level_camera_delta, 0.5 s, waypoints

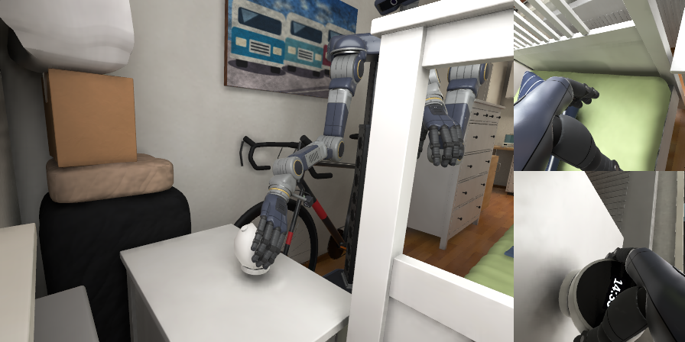R 12 317 615, -58 81 -9, 24 6 -97, 96, tips 16 -6 124, 21 110 120, 4 109 124, -12 110 120, -28 104 101. L 447 81 690, 0 100 0, 12 0 99, 96, tips 15 12 123, 21 -106 124, 4 -106 125, -13 -107 122, -28 -104 102. Camera 1043, 1 19 98, 100 -4 0

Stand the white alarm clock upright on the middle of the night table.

R429517509499472501490t494530501i499483505m500486502r502492502l501499500 L500500500500500500500
